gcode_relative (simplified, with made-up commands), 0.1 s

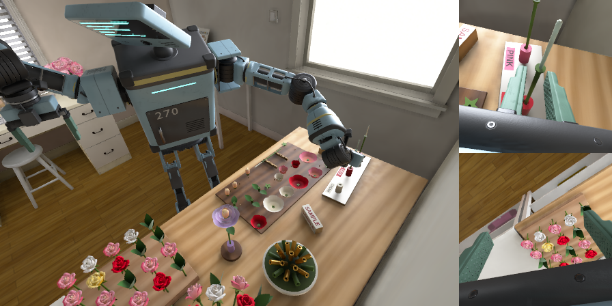R 320 -383 432, 0 0 -100, 0 100 0, 110. L 498 607 130, -29 82 -49, 94 34 1, 22. Base. Camera 1011 -84 780, -74 23 -63, 37 93 -9

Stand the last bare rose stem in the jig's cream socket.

G4 P0
